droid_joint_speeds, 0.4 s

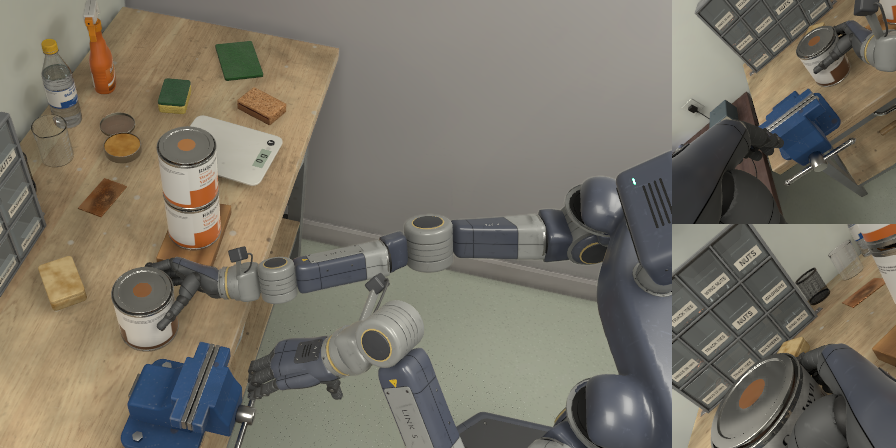R joints -17 82 -64 13 2 -21 144, 848 93 79, 64 72 -26, 74 -67 0, 96, tips 15 -14 122, 21 106 124, 4 100 126, -12 99 122, -28 99 105. L joints 47 100 -49 85 73 -102 32, 536 253 197, 0 0 -100, -100 0 0, 96, tips 15 12 123, 21 -106 124, 4 -106 125, -13 -107 122, -28 -104 102. Torso joints 429. Camera 450 780 1169, 7 -66 -75, -98 -20 8

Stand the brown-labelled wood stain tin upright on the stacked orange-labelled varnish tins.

[0.00, 0.00, 0.00, -0.01, 0.01, 0.01, -0.01, 0.09, 0.000, 0.000, 0.000, 0.000, 0.000, 0.000, 0.000, 0.000, 0.000, 0.000, 0.000, 0.000, 0.000, 0.000, 0.000, 0.00, 0.00, 0.00, 0.00, 0.00, 0.00, 0.00, 0.00, 0.000, 0.000, 0.000, 0.000, 0.000, 0.000, 0.000, 0.000, 0.000, 0.000, 0.000, 0.000, 0.000, 0.000, 0.000, 0.000]
